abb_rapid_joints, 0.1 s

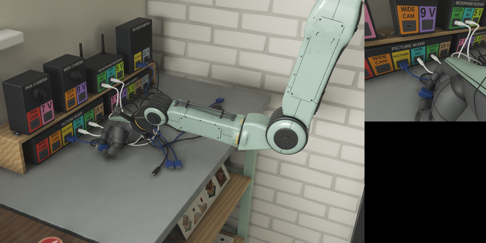R joints -8 3 93 -17 -50 69, 667 67 -1, 39 38 -84, 71 -71 0, 10, tips 22 36 129, 23 77 131, 8 52 90, -14 48 80. Torso joints 693. Base. Camera -47 1004 707, 39 -80 -46, -90 -45 2
MoveAbsJ [-7.9,3.3,92.5,-16.8,-50.3,69.4], vmax, fine, tool0;
g_MoveTo 10.0;
Set_thumb [22.4,35.6,128.6];
Set_index [23.3,77.0,130.8];
Set_middle [7.9,52.5,89.9];
Set_ring [-13.7,48.1,79.8];
Set_torso [693.4];
Set_base [0.0,0.0,0.0];

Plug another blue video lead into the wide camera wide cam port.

MoveAbsJ [-7.9,3.3,92.4,-16.6,-50.2,69.6], vmax, fine, tool0;
Set_thumb [22.4,36.6,128.6];
Set_index [23.3,76.0,130.3];
Set_middle [8.4,52.6,89.3];
Set_ring [-12.7,48.2,79.9];
Set_base [-0.1,0.0,0.0];
